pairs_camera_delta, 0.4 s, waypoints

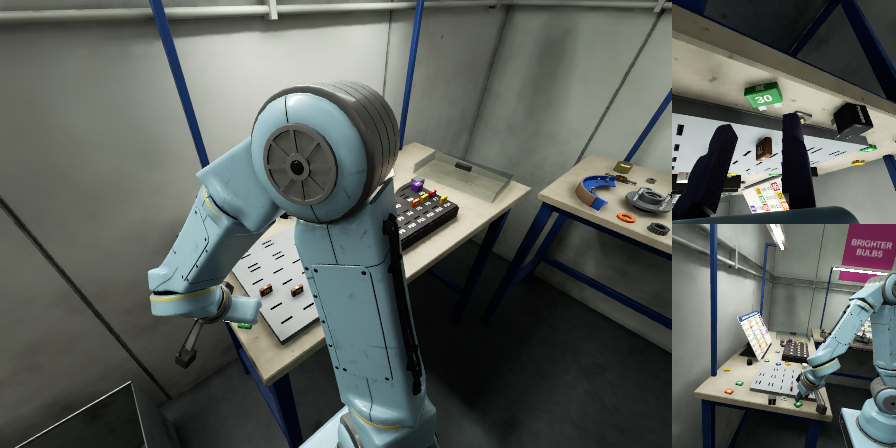R -214 186 595, 5 49 87, -99 -9 10, 38. Base. Head -38 38. Camera 562, 0 -78 -62

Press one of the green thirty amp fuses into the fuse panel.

position x=+0 y=+7 z=+6 rotation rx=-0.1 ry=-0.3 rz=-0.3 | base forward=+0 left=+0 turn_left=+0.0
